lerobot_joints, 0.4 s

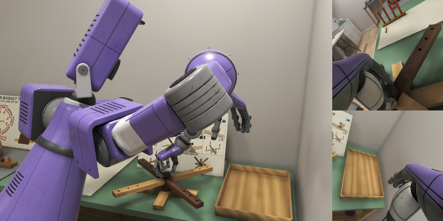R joints 30 119 18 130 99 -62 50, 404 -267 381, 0 0 -100, 100 0 0, 96, tips 15 -12 123, 21 106 124, 4 106 125, -13 107 122. L joints 105 13 -98 68 97 -113 -161, 470 90 92, -1 0 -100, 78 -63 -1, 23, tips 14 -28 124, 23 -66 125, 6 -65 125, -10 -43 56. Torso joints 443. Base. Camera -340 -862 699, 62 74 -26, 76 -65 0
{"right_j1.pos": 30.1, "right_j2.pos": 118.6, "right_j3.pos": 18.2, "right_j4.pos": 130.4, "right_j5.pos": 99.3, "right_j6.pos": -62.4, "right_j7.pos": 50.3, "right_grip.pos": 100, "right_thumb_x.pos": 14.9, "right_thumb_y.pos": -12.0, "right_thumb_z.pos": 123.1, "right_index_x.pos": 21.1, "right_index_y.pos": 105.6, "right_index_z.pos": 124.2, "right_middle_x.pos": 4.0, "right_middle_y.pos": 106.3, "right_middle_z.pos": 125.3, "right_ring_x.pos": -12.5, "right_ring_y.pos": 106.7, "right_ring_z.pos": 121.6, "left_j1.pos": 104.9, "left_j2.pos": 12.5, "left_j3.pos": -97.7, "left_j4.pos": 68.3, "left_j5.pos": 96.6, "left_j6.pos": -113.1, "left_j7.pos": -161.1, "left_grip.pos": 23, "left_thumb_x.pos": 14.1, "left_thumb_y.pos": -27.7, "left_thumb_z.pos": 123.7, "left_index_x.pos": 23.3, "left_index_y.pos": -65.9, "left_index_z.pos": 125.0, "left_middle_x.pos": 5.7, "left_middle_y.pos": -64.5, "left_middle_z.pos": 125.2, "left_ring_x.pos": -10.2, "left_ring_y.pos": -42.9, "left_ring_z.pos": 56.2, "t1.pos": 443.1, "forward.pos": 0.0, "left.pos": 0.0, "turn_left.pos": 0.0}

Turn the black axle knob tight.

{"right_j1.pos": 30.1, "right_j2.pos": 118.6, "right_j3.pos": 18.2, "right_j4.pos": 130.3, "right_j5.pos": 99.3, "right_j6.pos": -62.3, "right_j7.pos": 50.3, "right_grip.pos": 100, "right_thumb_x.pos": 14.9, "right_thumb_y.pos": -12.0, "right_thumb_z.pos": 123.1, "right_index_x.pos": 21.1, "right_index_y.pos": 105.6, "right_index_z.pos": 124.3, "right_middle_x.pos": 3.9, "right_middle_y.pos": 106.3, "right_middle_z.pos": 125.3, "right_ring_x.pos": -12.6, "right_ring_y.pos": 106.7, "right_ring_z.pos": 121.6, "left_j1.pos": 105.3, "left_j2.pos": 12.5, "left_j3.pos": -98.1, "left_j4.pos": 68.3, "left_j5.pos": 97.1, "left_j6.pos": -112.6, "left_j7.pos": -160.6, "left_grip.pos": 11, "left_thumb_x.pos": 13.9, "left_thumb_y.pos": -26.7, "left_thumb_z.pos": 123.8, "left_index_x.pos": 23.3, "left_index_y.pos": -65.7, "left_index_z.pos": 124.9, "left_middle_x.pos": 5.9, "left_middle_y.pos": -64.4, "left_middle_z.pos": 125.2, "left_ring_x.pos": -10.2, "left_ring_y.pos": -42.1, "left_ring_z.pos": 56.7, "t1.pos": 443.0, "forward.pos": 0.0, "left.pos": -0.1, "turn_left.pos": 0.0}
